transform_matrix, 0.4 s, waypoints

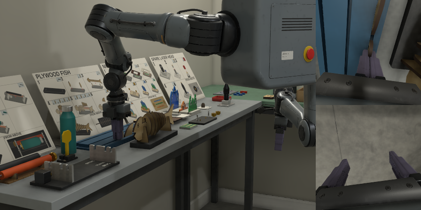R 324 -431 812, 9 -1 -100, 60 -80 6, 94. L 560 202 893, 3 -5 -100, -90 -44 0, 5. Base. Camera -1063 1220 1321, 79 -59 -16, -60 -80 -1
right matrix: 0.795 0.600 0.088 0.324 0.603 -0.798 -0.011 -0.431 0.064 0.062 -0.996 0.812; gripper: 0.094
left matrix: 0.437 -0.899 0.027 0.560 -0.898 -0.437 -0.053 0.202 0.060 -0.001 -0.998 0.893; gripper: 0.005
base: 0.000 0.000 0.000

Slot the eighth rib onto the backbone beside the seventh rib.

left matrix: 0.444 -0.895 0.027 0.560 -0.894 -0.445 -0.053 0.200 0.060 -0.001 -0.998 0.918; gripper: 0.000
